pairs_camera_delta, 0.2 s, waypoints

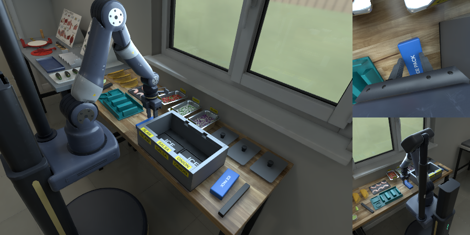R -127 1 1127, -1 83 56, 70 41 -59, 43. Base. Camera 1565, 6 -81 -59

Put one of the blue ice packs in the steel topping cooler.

position x=-3 y=+2 z=+1 rotation rx=+1.8 ry=-0.8 rz=+2.2 grip=+10 | base forward=+0 left=+0 turn_left=+0.0
